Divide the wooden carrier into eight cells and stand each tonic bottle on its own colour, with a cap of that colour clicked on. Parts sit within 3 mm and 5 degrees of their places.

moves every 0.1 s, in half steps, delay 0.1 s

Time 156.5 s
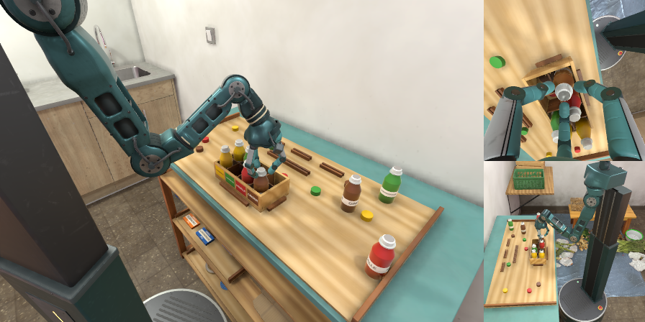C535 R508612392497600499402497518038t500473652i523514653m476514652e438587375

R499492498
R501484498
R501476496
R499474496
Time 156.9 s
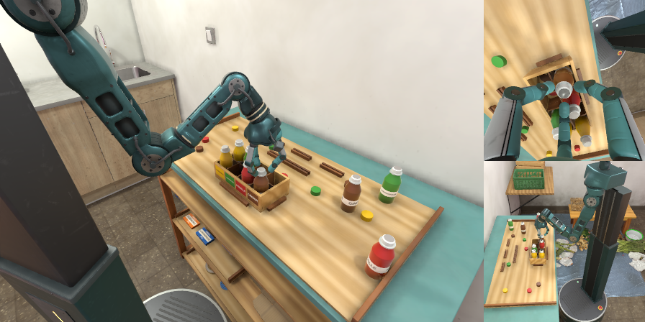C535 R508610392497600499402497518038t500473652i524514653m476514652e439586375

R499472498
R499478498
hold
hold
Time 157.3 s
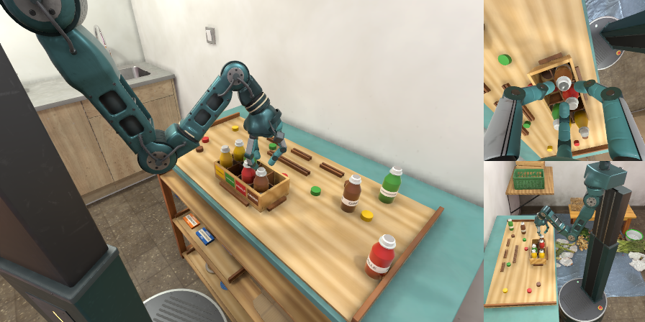C535 R508604392497600499402497518038t500473652i524514653m476514652e442585376

hold
B498500500
B490500500
R501500496 B479500500
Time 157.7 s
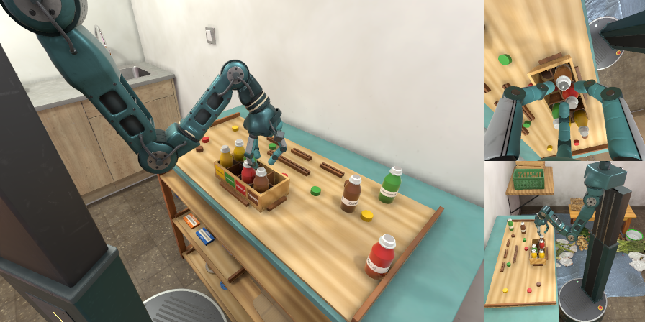C535 R508604392497600499402497518038t500473652i524514653m476514652e442585376

B468500500
B459500501
B450500501
R496500493 B444500501
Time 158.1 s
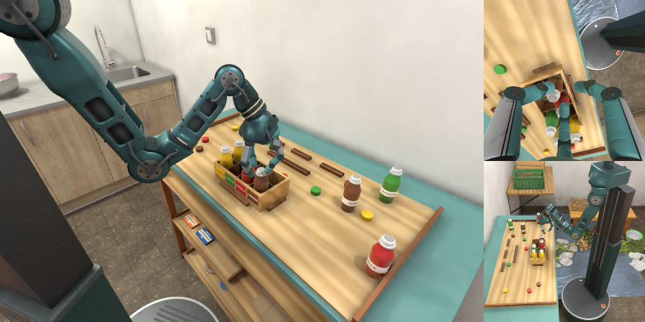C535 R504604380497600499402497518038t500473652i524514653m476514652e438585364

B439500501
B436500501
B434500501
B434500500
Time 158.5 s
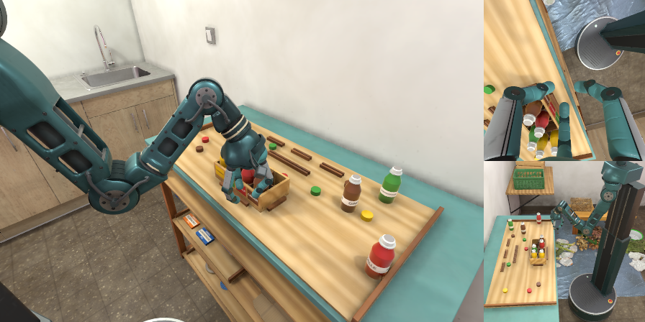C535 R494604355497600499402497518038t500473652i524514653m476514652e428585339

B437500500
B441500500
B446500500
B454500500
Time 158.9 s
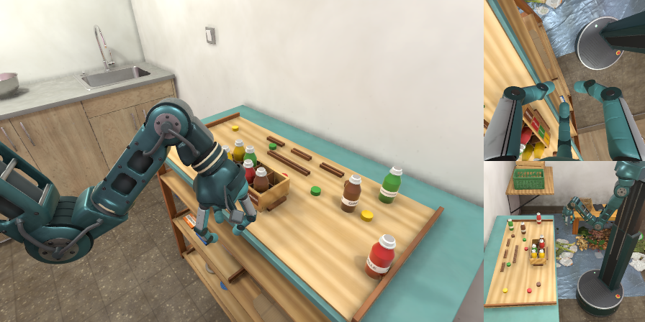C535 R483603328497600500402497518038t500473652i524514653m476514652e419585314

B463500502
B473500501
B484500500
B494500498
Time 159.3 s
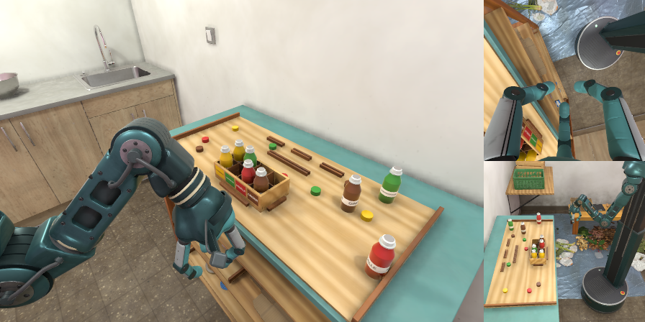C535 R479604313497600500402497518038t500473652i524514653m476514652e414585298

B499500489
B501500474
B501500457
R509504494501502502500 B500500444
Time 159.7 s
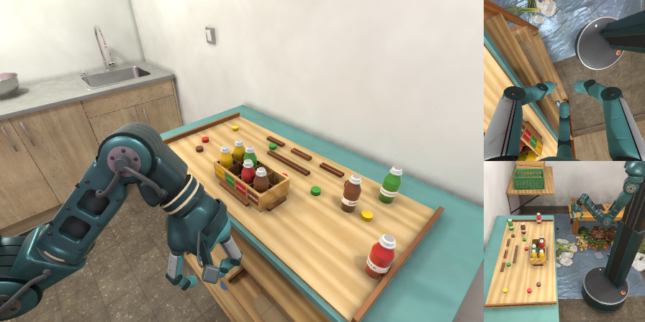C535 R478603309497600499402498521038t500473652i524514653m476514652e413585295

R510502483502502501500 B500500435
R506502478 B500500431
B499500433
B499500439
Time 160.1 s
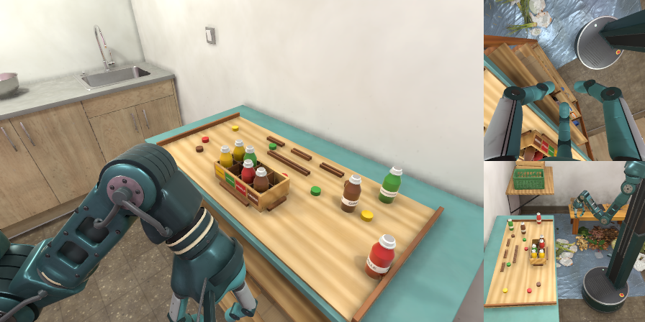C535 R484603289497600500408497539038t500473652i524514653m476514652e419585288

B500500449
B501500463
B501500479
R501502496 B502500493
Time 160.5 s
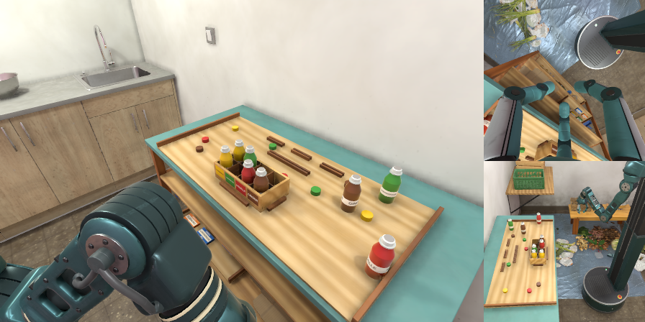C535 R487603273497600501416497553038t500473652i524514653m476514652e422585282

B509500496
B521500491
B534499483
R511506511 B544499478
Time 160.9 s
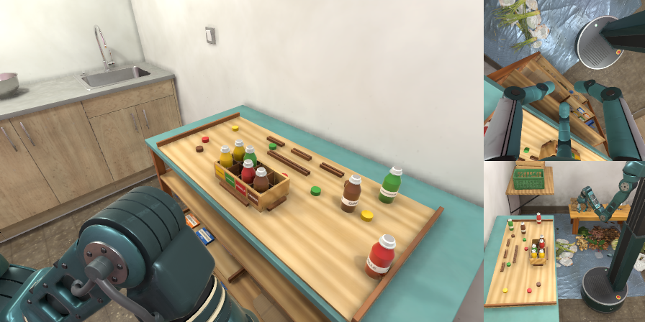C535 R490603272498600502417497556038t500473652i524514653m476514652e428585286

B552499475
B558498472
R502504493 B562498468
B564498469
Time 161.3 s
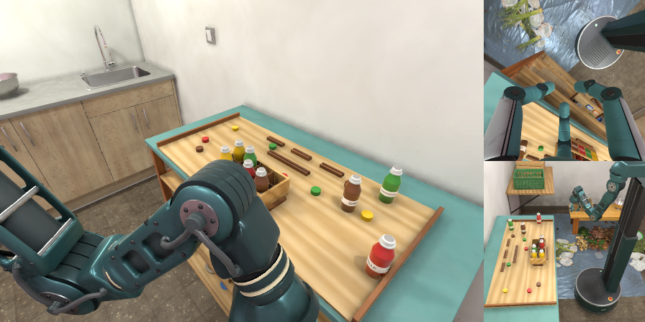C535 R505603280497600501421497562038t500473652i524514653m476514652e442585296

B564498469
B562498470
B557498473
B549499477
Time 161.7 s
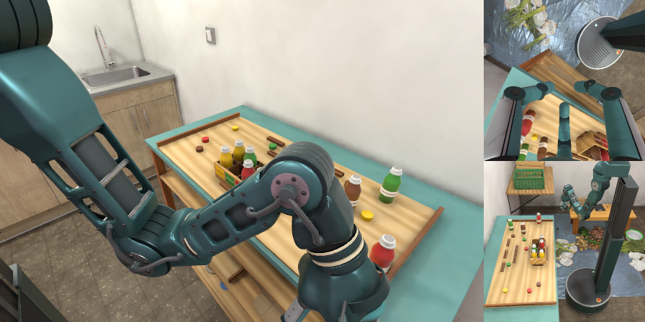C535 R525603287497600502428497569038t500473652i524514653m476514652e464585309

R498502494 B540499481
B531499485
R497500495 B519499491
B508500497
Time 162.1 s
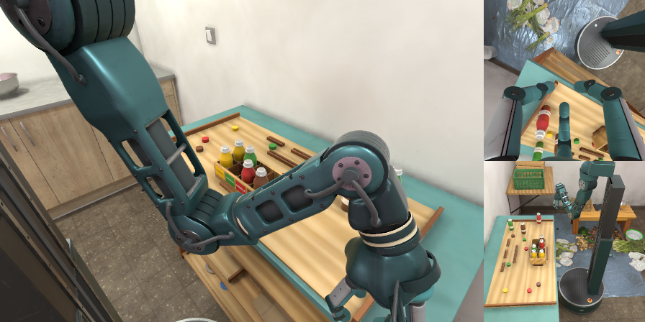C535 R540604291497600502432497574038t500473652i524514653m476514652e480585317

hold
hold
hold
hold
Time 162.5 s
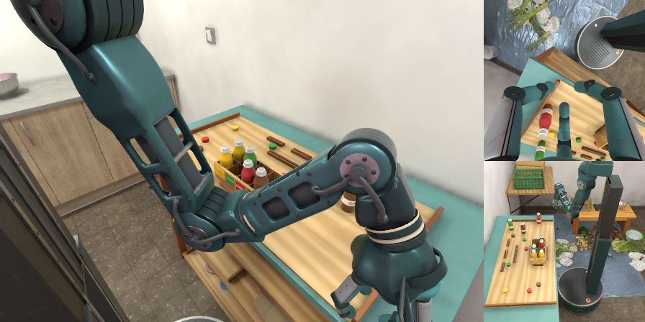C535 R541603292497600502433497574038t500473652i524514653m476514652e481585318

hold
hold
hold
hold
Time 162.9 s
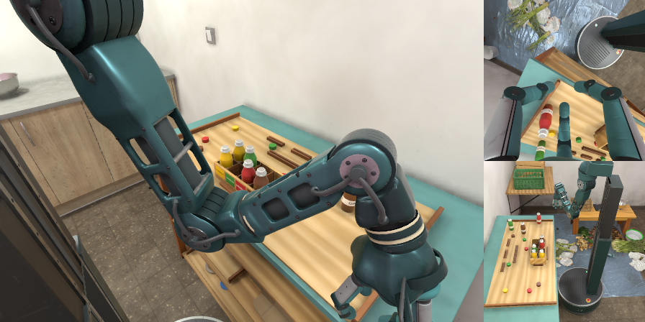C535 R541603292497600502433497574038t500473652i524514653m476514652e481585318

R508504508
R520504521500502500500
R539506543500506500500
R552510563499508498500
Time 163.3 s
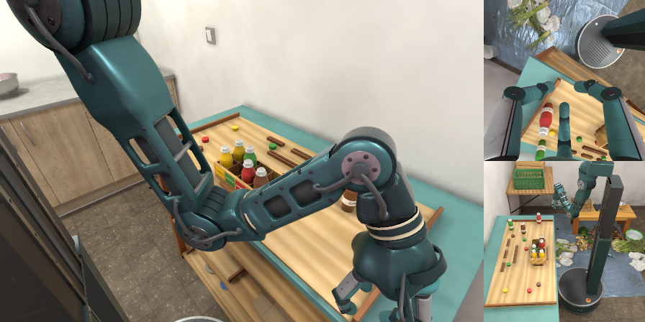C535 R543603294498600502433497574038t500473652i524514653m476514652e482584319

R559512573499508498500
R562510577499508498500
R562508578499508498500
R562510577499508498500
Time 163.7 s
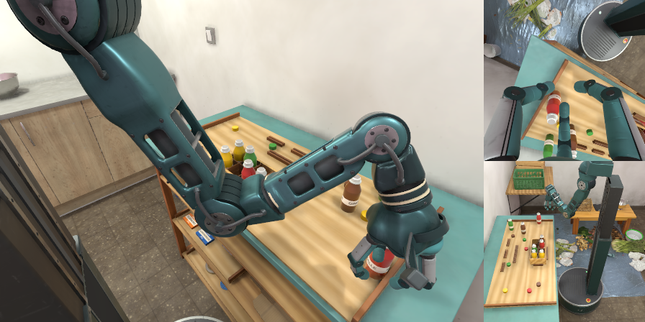C535 R555605310499600501438498578038t500473652i524514653m476514652e490582325

R561512573499508498500
R556514568499506498500
R540516549499504498500
R524516527
